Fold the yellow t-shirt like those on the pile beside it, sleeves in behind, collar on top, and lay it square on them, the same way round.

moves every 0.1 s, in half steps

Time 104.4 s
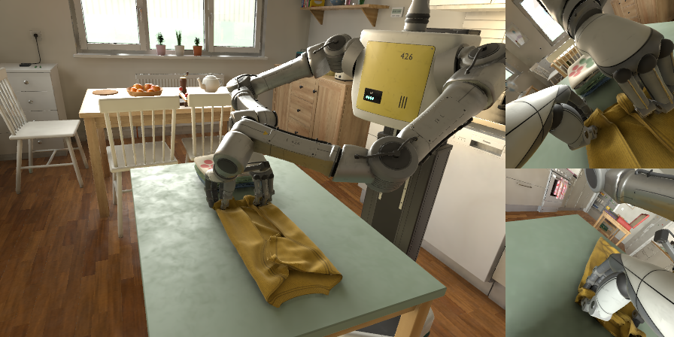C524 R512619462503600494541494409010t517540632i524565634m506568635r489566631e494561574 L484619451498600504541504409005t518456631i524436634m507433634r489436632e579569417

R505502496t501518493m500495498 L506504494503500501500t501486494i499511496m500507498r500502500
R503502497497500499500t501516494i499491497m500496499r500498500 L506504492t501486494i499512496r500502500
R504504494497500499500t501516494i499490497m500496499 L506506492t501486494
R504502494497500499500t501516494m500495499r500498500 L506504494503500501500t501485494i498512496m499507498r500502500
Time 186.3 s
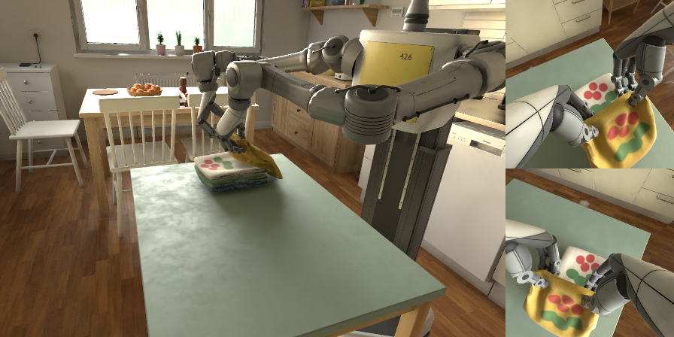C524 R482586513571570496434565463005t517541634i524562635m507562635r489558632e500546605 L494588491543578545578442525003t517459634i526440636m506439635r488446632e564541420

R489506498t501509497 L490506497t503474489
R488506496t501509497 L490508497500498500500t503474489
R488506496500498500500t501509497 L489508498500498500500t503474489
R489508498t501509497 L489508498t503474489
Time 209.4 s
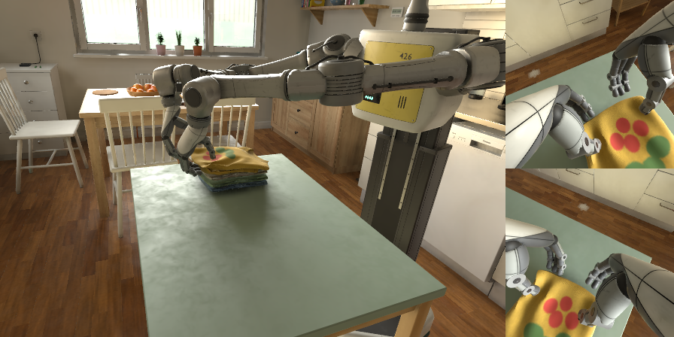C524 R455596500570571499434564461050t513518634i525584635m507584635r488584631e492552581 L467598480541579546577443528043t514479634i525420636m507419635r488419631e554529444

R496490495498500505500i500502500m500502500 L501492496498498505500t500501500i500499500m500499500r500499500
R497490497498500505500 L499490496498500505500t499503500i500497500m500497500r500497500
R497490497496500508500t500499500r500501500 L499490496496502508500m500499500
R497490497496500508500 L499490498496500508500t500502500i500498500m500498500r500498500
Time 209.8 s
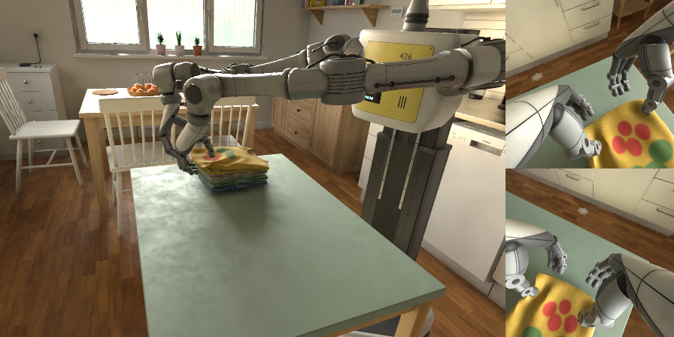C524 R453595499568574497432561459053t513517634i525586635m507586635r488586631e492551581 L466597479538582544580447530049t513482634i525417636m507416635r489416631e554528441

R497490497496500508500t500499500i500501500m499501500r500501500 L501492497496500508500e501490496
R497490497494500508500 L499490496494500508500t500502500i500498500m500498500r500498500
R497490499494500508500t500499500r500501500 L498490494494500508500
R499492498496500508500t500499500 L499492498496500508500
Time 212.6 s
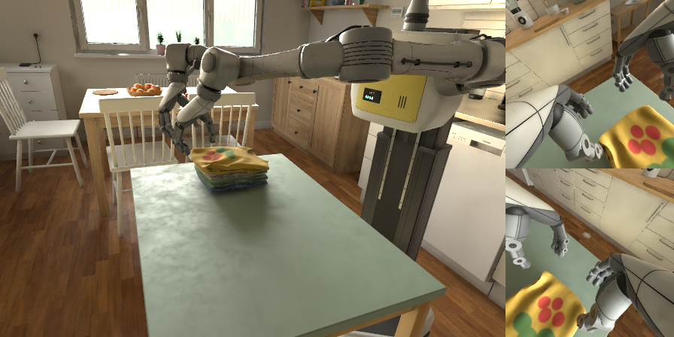C524 R451581502545589500431535437065t512510634i525591635m506592635r488592631e493546591 L465580472520594527592472527060t512487634i525411636m507411635r489411631e559513425

R510484516495484510500t500497500i500503500m500503500r500502500 L520476474495506504500i500499500r500499500
R512486515493484511500t500499500i500501500m500501500r500501500 L523478470495508504500t500502500i500499500m500499500r500499500
R512488517491482512500t499497500i500503500m500503500r500503500 L527480469495510504500t500501500i500499500m500499500r500499500
R513490519492480513500t500499500i500501500m500501500r500501500 L530482466496510506500t500501500i500499500m500499500r500499500e519482464
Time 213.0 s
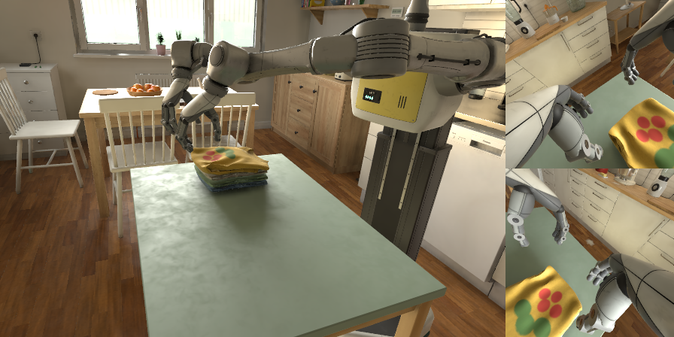C524 R452579506537593501437526427070t512508634i525594635m506594635r488595631e496545596 L470576466519596522594476523062t512488634i525410636m507410635r489410631e563510417

R515492518492480513500t499496500i500503500m500503500r500503500 L533484463496510506500t500501500i500499500m500499500r500499500e522484460
R515494518490480514500t500499500i500501500m500501500r500501500 L535486460495510504500i500499500m500499500r500499500
R516498520490478514500t499496500i500503500m500504500r500504500 L538488459495512504500t500501500i500499500m500499500r500499500
R516500522490478514500t500499500i500501500m500501500r500501500 L539490456493512505500t500501500i500498500m500498500r500499500
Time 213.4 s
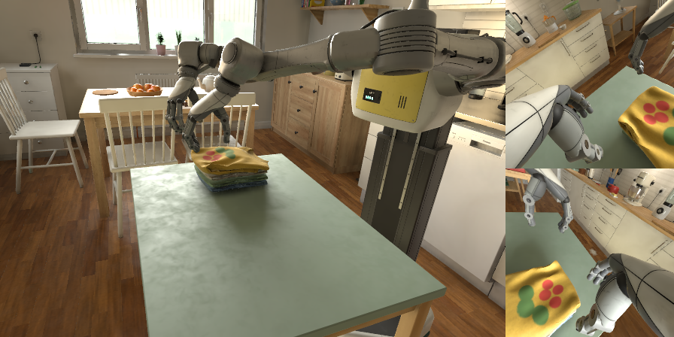C524 R454578509528596500445516418074t511506634i525596635m506596635r488596631e499545604 L476574458516597518597481517064t512489634i525409636m507409635r489409631e569506407

R518502521490478514500t499497500i500504500m500504500r500504500 L541492454493512505500t500501500i500499500m500499500r500499500
R521504522488478515500t500499500i500501500m500501500r500501500 L543494453495512504500t500502500i500499500m500499500r500498500
R521504522488478513500t499496500i500504500m500504500r500504500 L546496450496512506500i500499500e541492454
R521506522489478510500t500499500i500501500m500501500r500501500 L548496449496512506500m500499500
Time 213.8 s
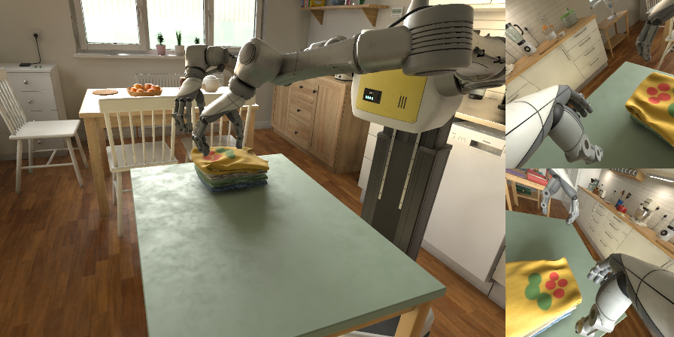C524 R457579514518598495458503409079t511503634i525599635m506599635r488599631e505545612 L484573448514598512598485509066t512490634i525408636m507408635r489407631e578504396

R523508522489478510500t499496500i500504500m500503500r500503500 L549498446497512503500i500499500
R523510522489480510500t500499500i500501500 L549502446497512503500t500501500i500499500m500498500r500499500
R524510519488482508500t499497500i500503500m500504500r501503500 L551504446497510503500
R524512519488482507500t500499500m500502500 L553506445497510503500t500501500i500499500r500499500
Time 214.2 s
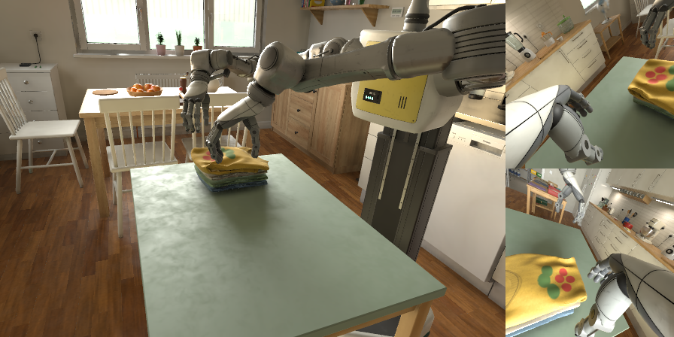C524 R462582519512599488474491404087t510500634i525602635m506603635r489603631e511547619 L495574435511599508599489501069t512491634i525407636m507406635r489406631e589504386

R526514520487482505500t500497500i500503500m500503500r500503500 L554506444497510503500i500499500e557502458
R528516520487482505500m500501500r500502500 L556510442497510503500t500502500i500499500m500499500r500499500e557498463
R528514518487482505500t500498500i499502500m500502500r500502500 L554510444498512505500i500499500
R527516516487482505500t500499500 L554512444499512504500i500499500m500499500r500499500
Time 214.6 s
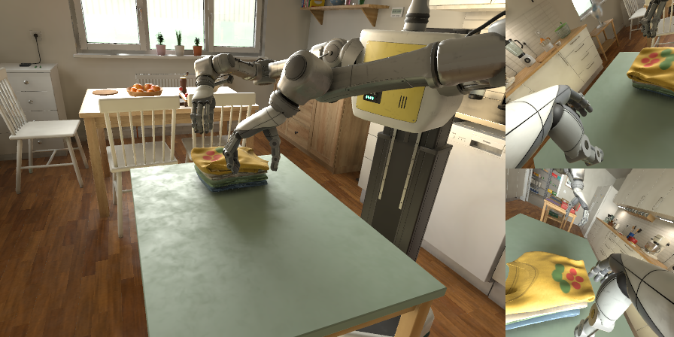C524 R467585522510597479488481403092t510497634i525605635m506605635r489605631e517550624 L506576423508600505599493492071t511493634i525406636m507405635r489405631e603504377

R529516515486482503500t500498500i500502500m500502500r500502500 L554514444499512503500i500499500r500499500
R529516515486482503500 L554514444497512503500t500501500i500499500m500499500r500499500
R529516515487482505500t500498500i500502500m500502500r500502500 L554514449497512503500i500499500r500499500
R528516513485482505500m500502500 L552514449499512504500t500501500i500498500m500498500r500498500
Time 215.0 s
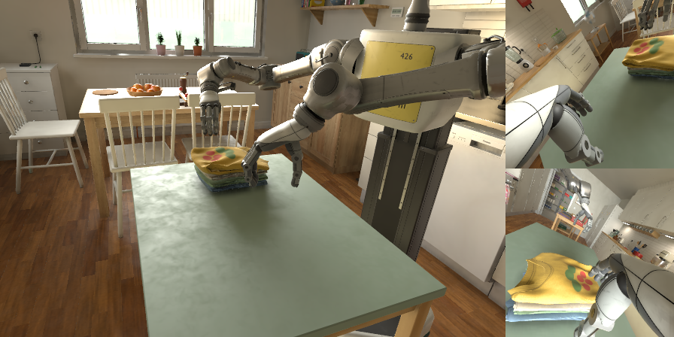C524 R472589525510595472499472404095t510495634i525607635m506606635r489607631e523556627 L516579413506600503599495485073t511493634i525405636m507405635r489404631e617506371

R526514512484482504500t500498500i500502500m500502500r500502500 L549514453499512504500r500499500e555498482
R525514510486482503500m500502500 L547514453499512503500t500502500r500499500e550496486
R522514509487484505500t500498500i500502500m500502500r500502500 L544514457499512503500e543494491
R522514509489486504500m500502500r500502500 L540514462499510503500i500499500m500499500r500499500
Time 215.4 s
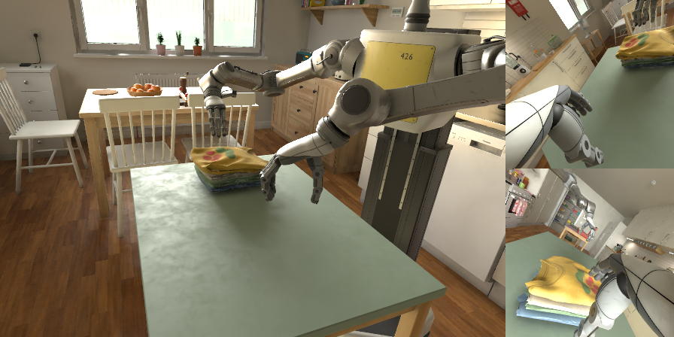C524 R477592527511592462514460409101t509493634i525610635m506609635r489609631e528563628 L526582403502600501597498475076t511495634i525403636m507403635r489403631e628506368

R520510508488486502500t500499500i500501500m500502500r500502500 L535510466499510503500
R517510507490488501500t500499500i500501500r500502500 L532510470499508503500t500501500i500499500r500498500
R515508505492490503500t500499500i500501500m500502500r500502500 L527508475499508503500r500499500
R514506503494492502500t500499500i500501500 L523506481t500501500i500499500m500499500r500499500
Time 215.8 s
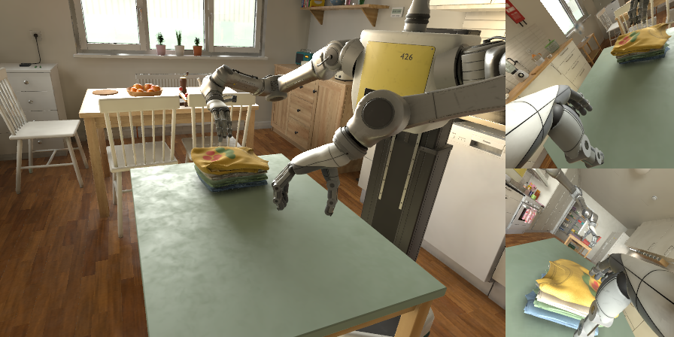C524 R480594528512589457521455413104t509491633i525611635m506611635r489612631e531567627 L531584397501600501595499470077t511496634i525402636m507403635r488401631e636505367

R510504503496494501500t500498500i500501500m500502500r500502500 L517504488501504502500
R507502502496496501500i500501500r500501500 L512504492
hold
hold
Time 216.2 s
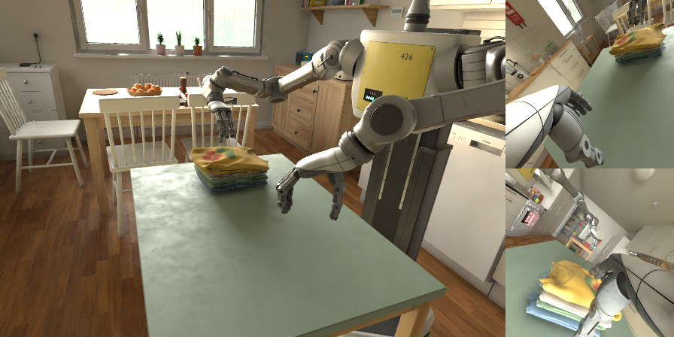C524 R481595528513588455524453415104t509489633i525612635m506613635r489613631e532569627 L533585395500600501595500468078t511496634i525402636m507402635r488401631e638505366

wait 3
L500498500
hold
hold
L503500501
hold
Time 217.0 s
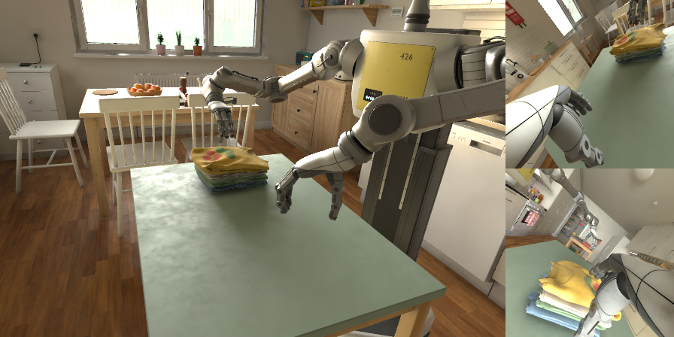C524 R481595528513588455524453415104t509490633i525612635m506613635r489613631e532569627 L533586395500600501595500468078t511496634i525402636m507402635r488401631e638505366

Rt500499500
Rt502514504i500507497m500504500r500501500 L502498499
Rt507547505i502522489m500518497r499509497
Rt514583492i503535477m499534490r497518493
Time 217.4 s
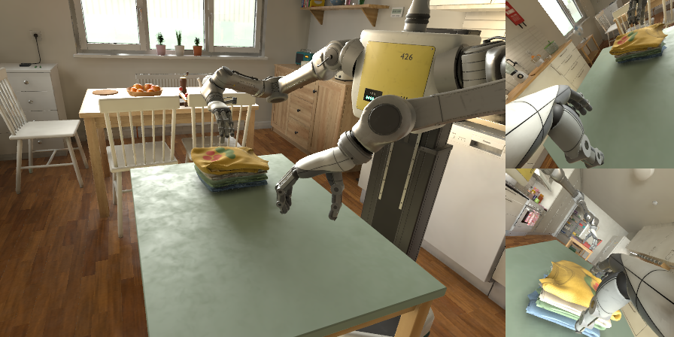C524 R481595528513588455524453415098t511504637i525618633m506619635r489615631e532569627 L533586395500600501595500468078t511496634i525402636m507402635r488401631e638505366

Rt518595470i504536474m498543479r495529486
Rm498529483r494529482
Ri501510490m499515488
Ri500504496m500508492r497511491
